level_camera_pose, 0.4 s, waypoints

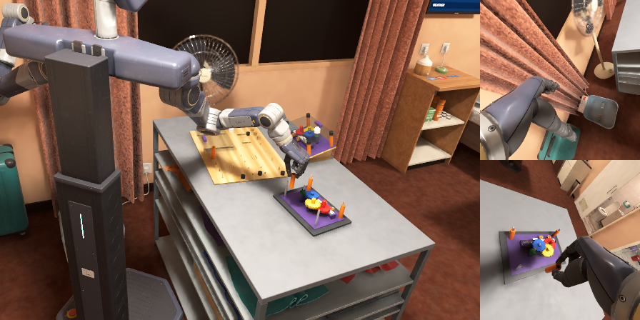R 268 758 1192, -1 100 0, 97 1 -23, 4, tips 15 32 124, 16 58 125, 7 45 63, -10 43 56, -22 41 51. L -733 599 1650, 0 100 0, -28 0 -96, 96, tips 15 12 123, 21 -106 124, 4 -106 125, -13 -107 122, -28 -104 102. Base. Camera 924, 5 52 86, 99 -10 0
R567690548499600500597501477004t500500500i500500500m500500500r500500500l500500500 L317650663500600500472500404096t500500500i500500500m500500500r500500500l500500500 B500500500

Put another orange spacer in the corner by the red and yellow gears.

R588688528500600500597500476000t501508498i501493498r500499500 L317650662500600500472500404096
